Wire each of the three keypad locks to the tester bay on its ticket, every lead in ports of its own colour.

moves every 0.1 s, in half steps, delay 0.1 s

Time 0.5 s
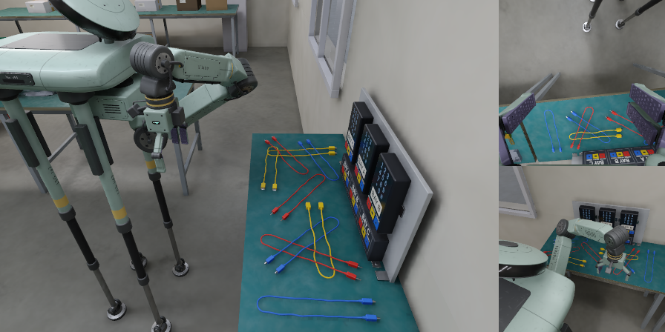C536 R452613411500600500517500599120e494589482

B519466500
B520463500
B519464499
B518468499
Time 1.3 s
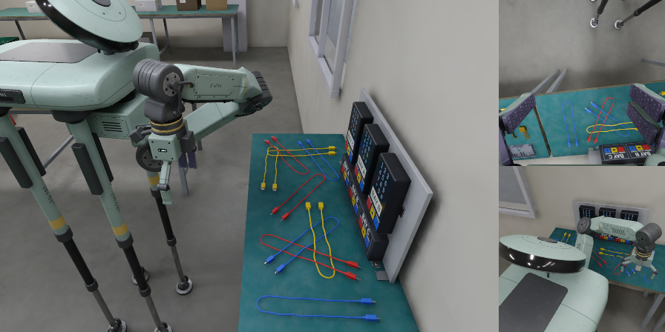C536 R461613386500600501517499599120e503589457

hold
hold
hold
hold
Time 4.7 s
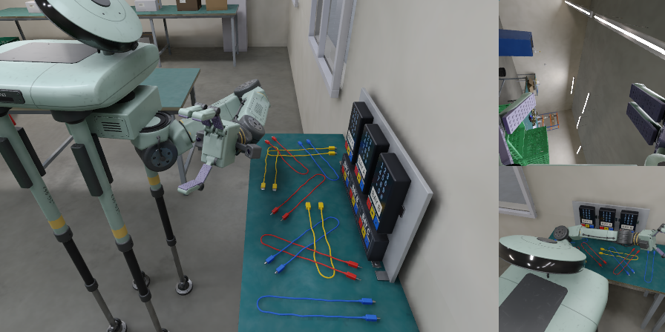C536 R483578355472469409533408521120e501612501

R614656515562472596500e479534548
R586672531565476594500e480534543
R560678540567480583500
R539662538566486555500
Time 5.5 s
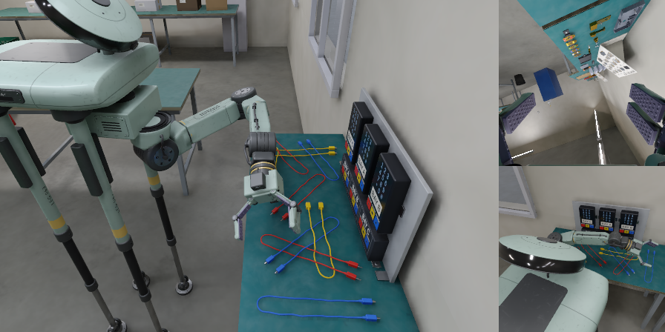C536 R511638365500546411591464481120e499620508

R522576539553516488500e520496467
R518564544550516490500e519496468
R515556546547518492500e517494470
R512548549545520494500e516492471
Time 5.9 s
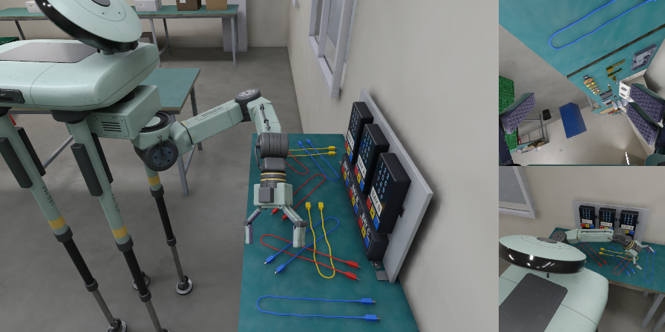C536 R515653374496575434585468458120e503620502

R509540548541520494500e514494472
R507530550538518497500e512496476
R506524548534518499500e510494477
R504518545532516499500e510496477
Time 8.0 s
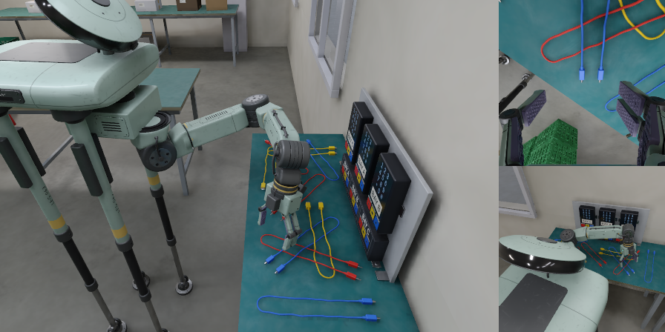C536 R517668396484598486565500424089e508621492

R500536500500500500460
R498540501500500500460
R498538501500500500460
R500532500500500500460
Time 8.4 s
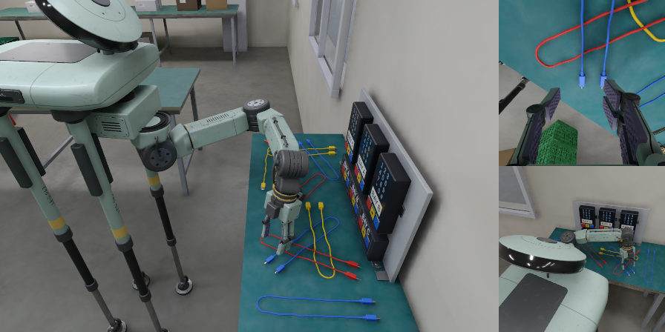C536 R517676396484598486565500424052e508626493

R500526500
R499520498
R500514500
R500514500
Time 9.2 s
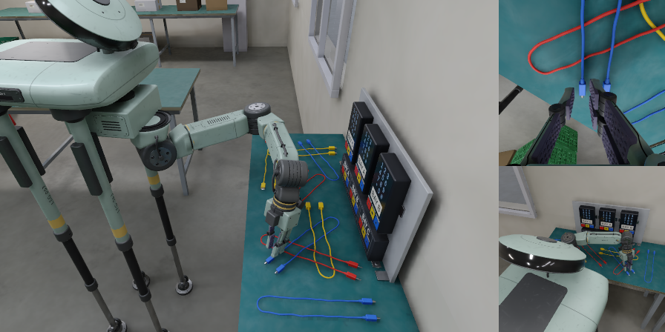C536 R517681396484598486565500424022e508628493

R500512500
R500526497
R500534497
R499532498
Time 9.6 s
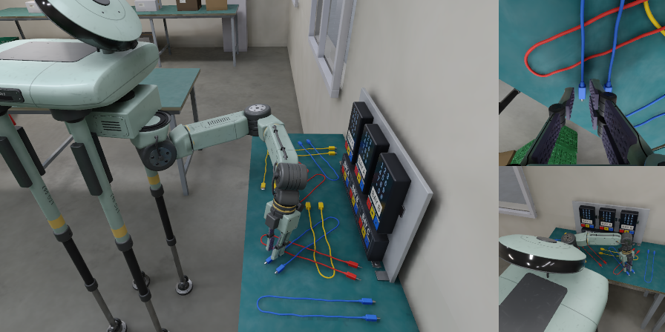C536 R517685396484598486565500424022e509631493

R500524500
R500516500500500500478
R500508500
hold
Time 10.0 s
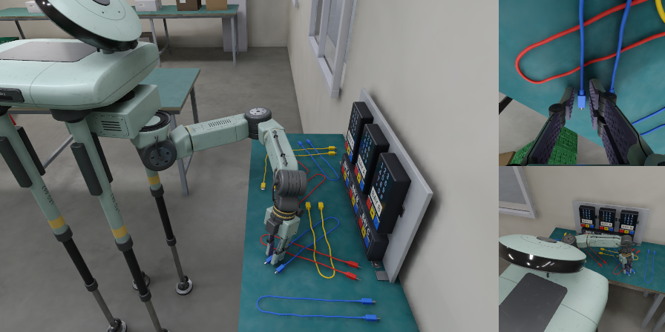C536 R517689396484598486565500424018e509633493

hold
hold
hold
hold
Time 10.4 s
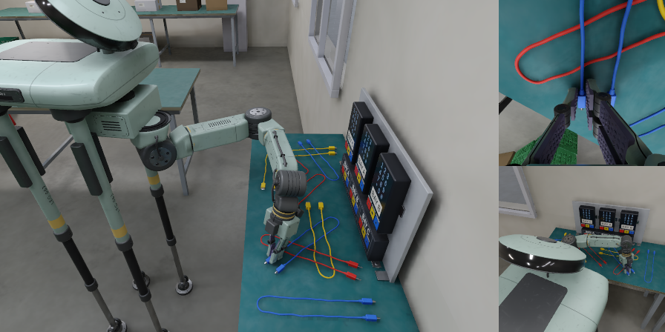C536 R517689396484598486565500424011e509633493

hold
R503498500500498500500
R506492501500488500500e498488501
R510484503500474500500e494482512
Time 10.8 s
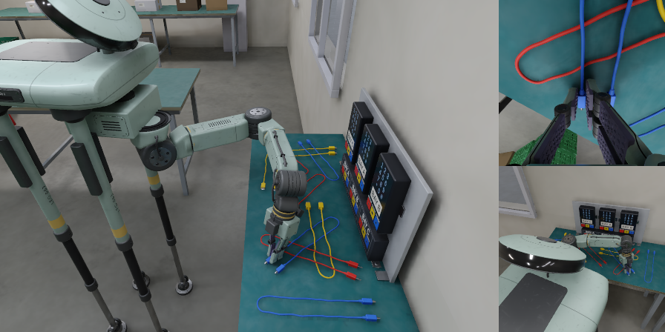C536 R518689396484598486568500426011e508632493

R525478506498444501500e490478517
R540476510498416501500e484474529
R560478513498396501500e485472526
R569484516498392501500e486470521
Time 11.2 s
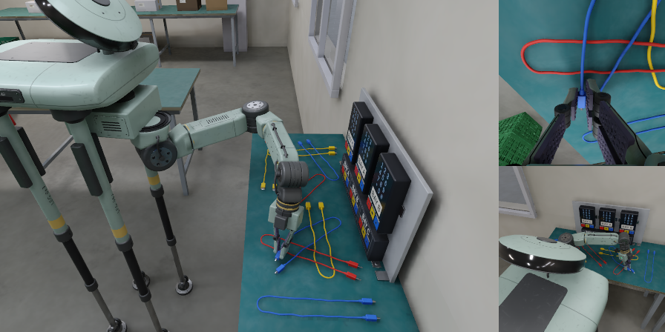C536 R525684398493598479596500471011e506627498

R579484516497390500500e490470513
R585488517497388500500e494470502
R591488515497388500500e500466487
R595492514499390498500e507464472
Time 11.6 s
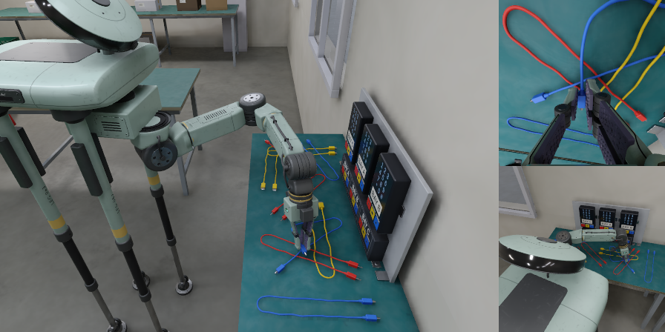C536 R540682401508597478592501538011e504622499

R597494513500392497500e513470460
R597496510500394497500e517476450
R592500509500402497500e520482443
R584502505500414497500e519488441
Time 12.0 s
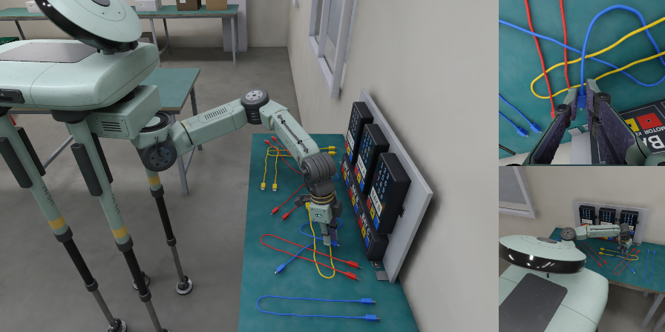C536 R562681403522597492532500595011e508615489

R564506502500442497500
R543508500500468497500
R520506500
hold
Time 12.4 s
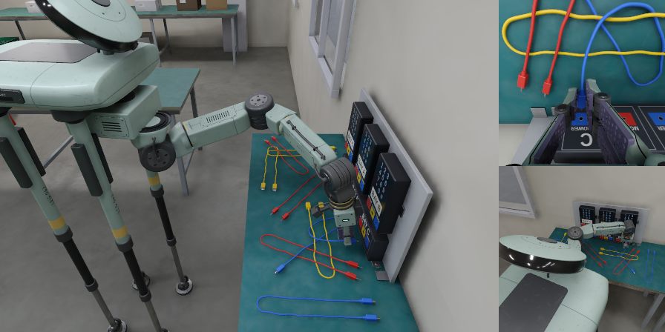C536 R572682404525597499504500600011e510616481

hold
hold
R515500496500496503500
R526498495499494506500
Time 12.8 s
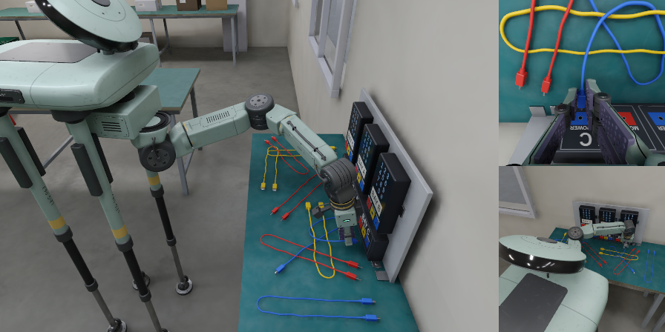C536 R573682404525597499503500600011e511616481

R526500495
R519500498501498502500
R517500500
R523500500
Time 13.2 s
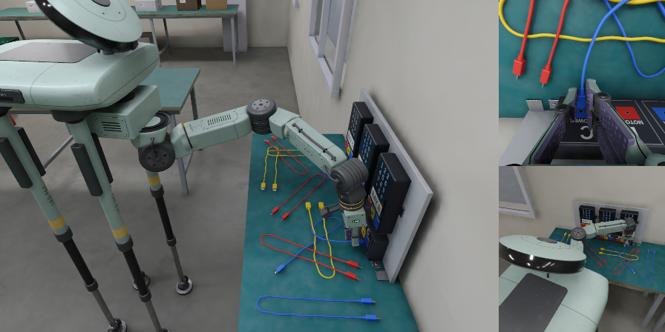C536 R577682403522597500501500600011e512618477

R526502501499500496500
R533504500498500491500e501498494
R526506501
R518504501
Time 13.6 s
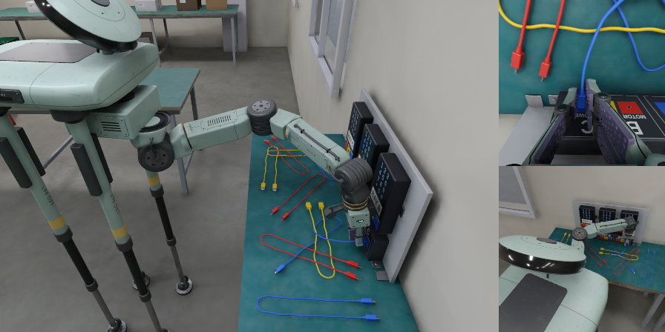C536 R580681403523597500501500600011e512618475

R511504502
R506502501499498498500
R501502502500500500500
R500502503
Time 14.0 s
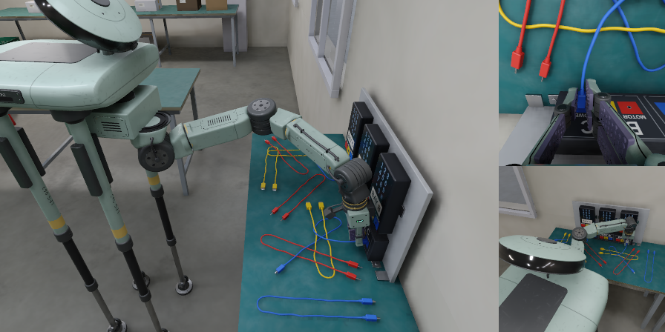C536 R580681403523597499501500600011e512618476

hold
hold
R500502503501498502510
hold
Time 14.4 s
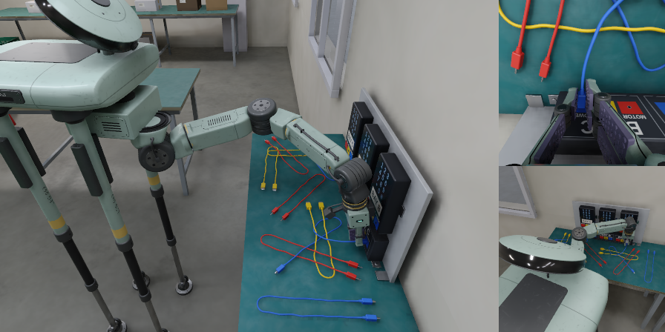C536 R580681403523597499501500600013e512618476

R500502500
hold
hold
R500498500
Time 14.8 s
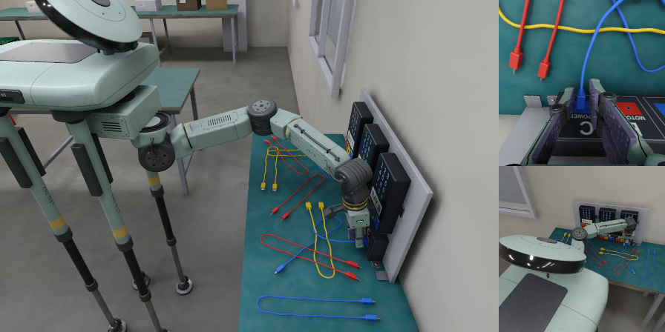C536 R580682403523597500501500600021e512618476

R500496500
R494484499500504500500
R485470496500510500500
R477460482500522500500
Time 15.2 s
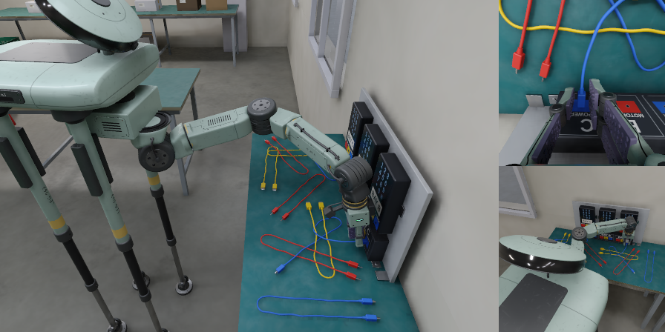C536 R578679403523597499504500600021e512616476

R471464464500534503500e498484494
R468494447501546504500e502500486
R470524440501552504500e507518480
R479542456500538503500
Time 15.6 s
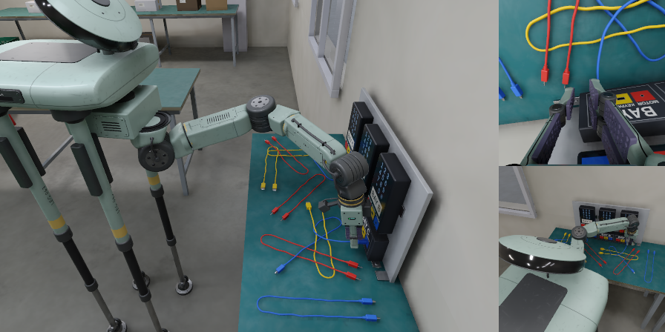C536 R573675395520598494529500596021e512615475

R492536479500522500500
R497520492
hold
hold
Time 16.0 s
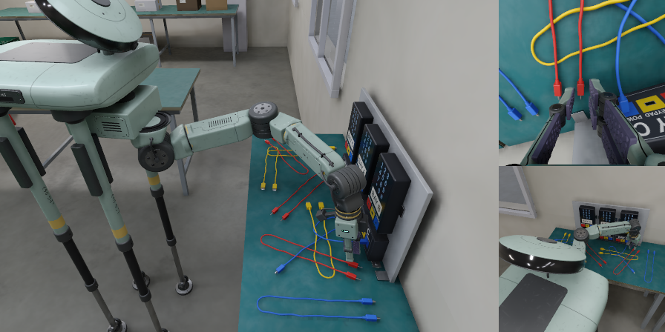C536 R571681390519598491542500591021e513619473

hold
R500514500
R502526499
R500534497
R500530497
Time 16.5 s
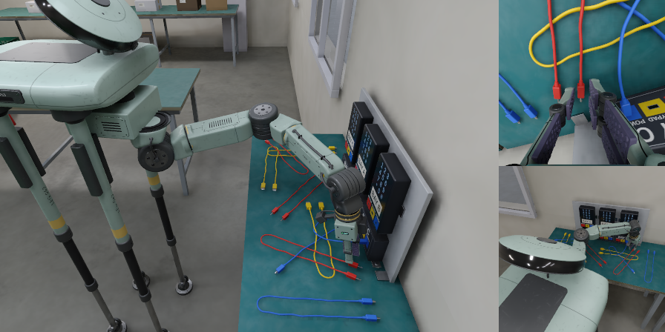C536 R571684390519598491542500591021e513621473

R499524498
R500516500500500500479
hold
hold
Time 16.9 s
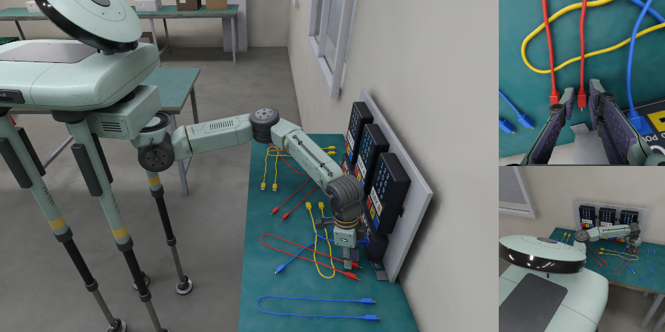C536 R571689390519598491542500591019e514624473

R500502500
hold
hold
hold
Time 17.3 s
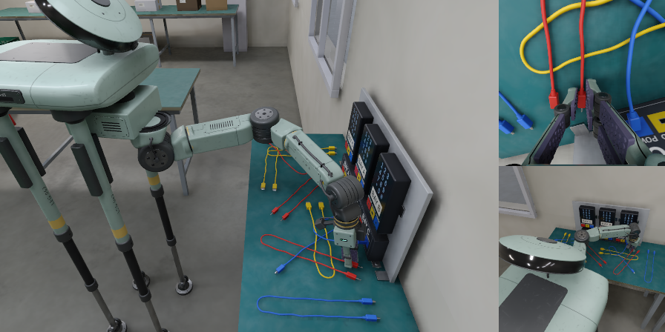C536 R571689390519598491542500591011e514624473

hold
R500498500
R500486500e499486498
R500468503e497480502
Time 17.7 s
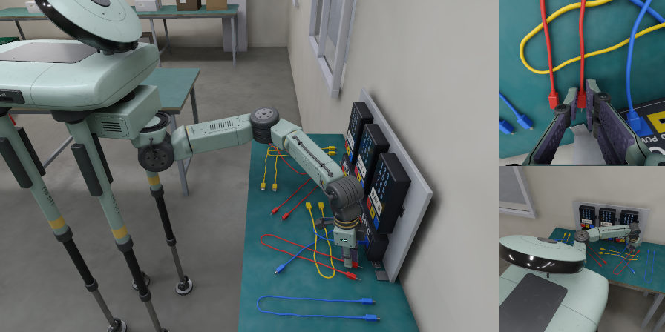C536 R571689390519598491542500591011e514623473

R500442513500496500500e493470510
R498424527500490500500e488462521
R496424555499480498500e481452542
R494444582499472498500e473460565
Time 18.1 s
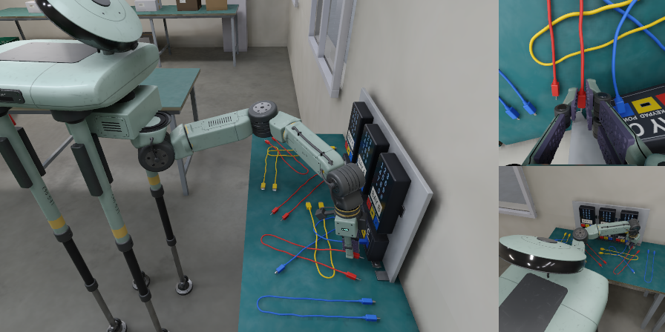C536 R571678392519598492539500592011e512618475

R495478606499464498500e468474581
R498510614500460497500e466490585
R505538596500466497500e476508565
R512552573500472497500e485516544
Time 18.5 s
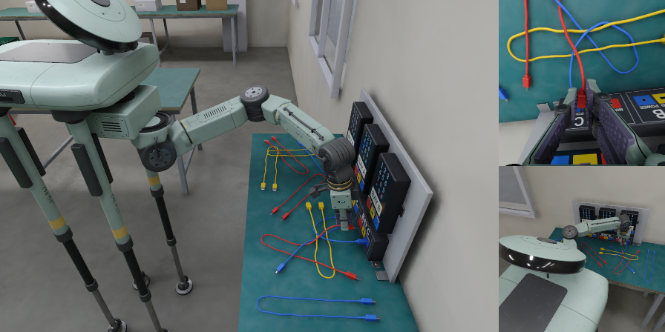C536 R570672412523597496517500599011e506612490

R518546541500484500500e498520517
R520530517e504514499
R512512503
R506504501
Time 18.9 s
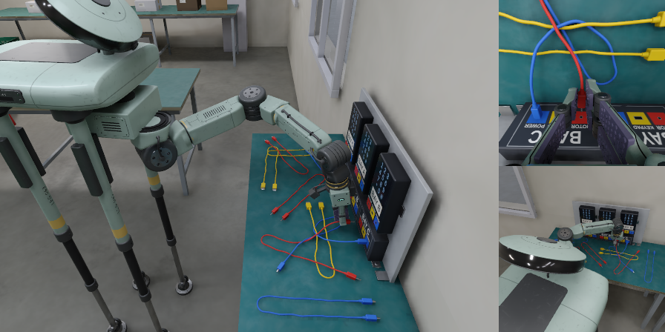C536 R573682422524597499504501600011e505616495

hold
hold
R510496497501496504500
R524494495502494509500
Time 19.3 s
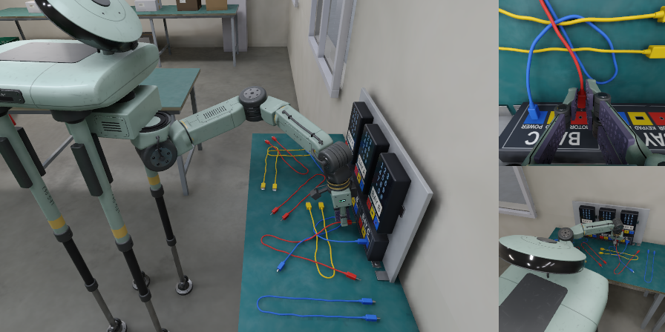C536 R574682422524597499504500600011e505616495

R532494493
R532498496500498503500
R529500498500500497500
R527502500500500493500
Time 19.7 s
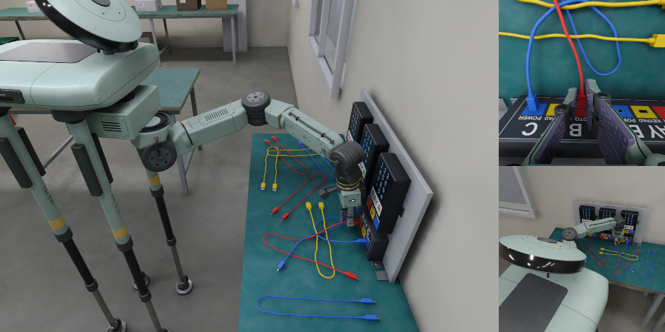C536 R579681422519598500501500600011e508618489

R524502499
R523502500
R516500501498500494500
R510500500499500496500
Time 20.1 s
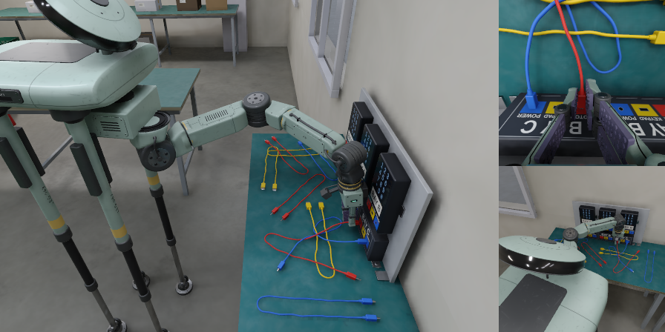C536 R579681421519598500501500600011e508618489

R506500501
R504498502500500497500
hold
hold
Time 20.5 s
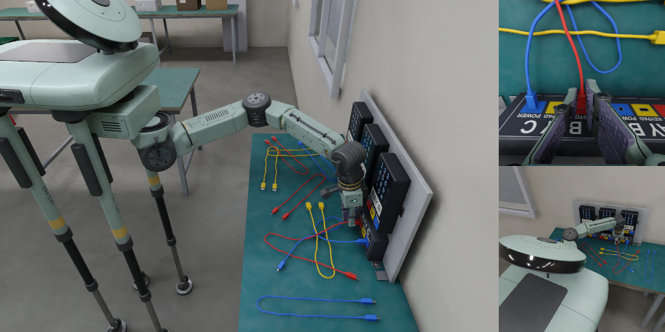C536 R579681421519598500501500600011e508618489

R506500501499500496500
R510502500498500491500
R518504501499498488500e498496504
R527504500499498488500e500494497
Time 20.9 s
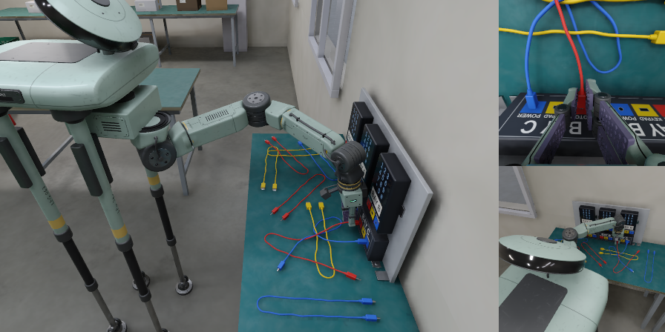C536 R579681422521598500501500600011e508618490

R528504501
R523502500
R511500502500500497500
R503500500
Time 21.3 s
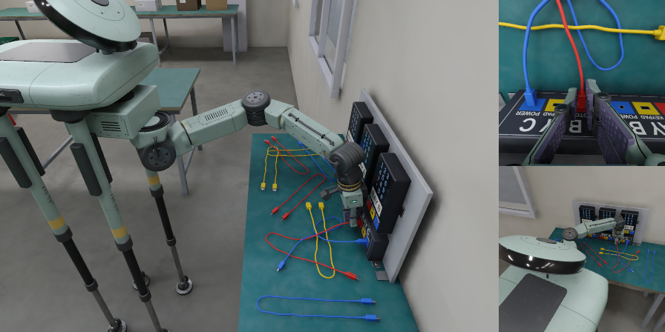C536 R581681421523597500500500600011e508617490

R498500501500500500500
R497500502
hold
hold
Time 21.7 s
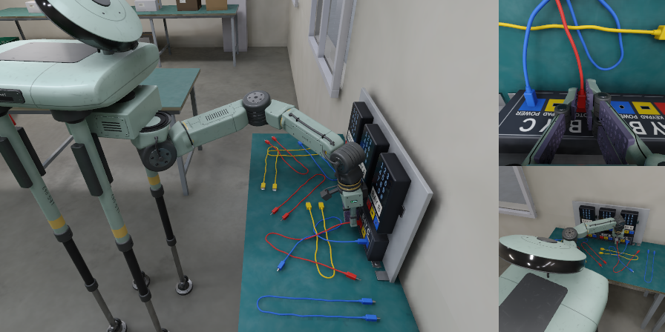C536 R581681421523597500501500600011e508617490

R497500502500500500510
hold
hold
hold
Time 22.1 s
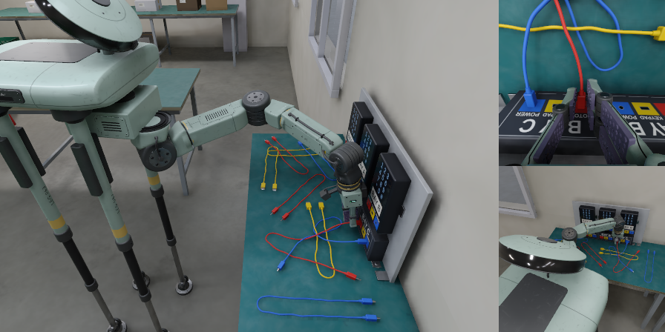C536 R580681422523597500501500600021e507617491

R502500499
hold
R500498500500498500500
R493488500500490500500
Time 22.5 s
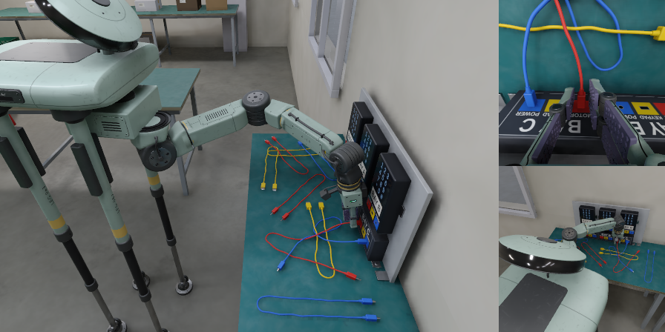C536 R580681422523597500501500600021e507617490

R485474504500478500500
R475466516501452502500e490464500
R467464532500424503505e487458502
R460476550500404503500e484466512
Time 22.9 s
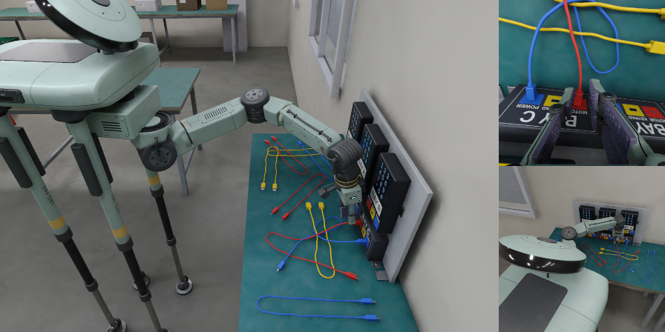C536 R576676424522597505476500597021e506611491

R457494562500396503500e484478519
R456512568500396503500e482482523
R457522570500396503500e482486526
R465524561500404500500
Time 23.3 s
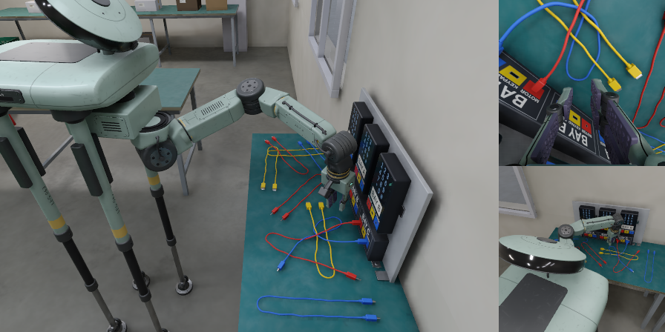C536 R568676437512598517418500557026e502607496

R472524549500414500500
R483524530498438501500
R491518514500464503500
R496510505501484502500
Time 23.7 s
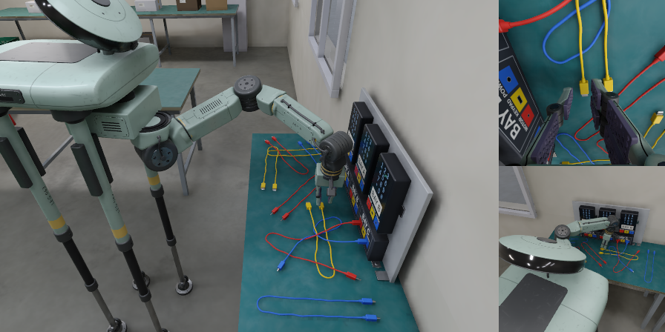C536 R563680445501598520400500507026e501608499

hold
hold
R502500499
R502502499
R500512500
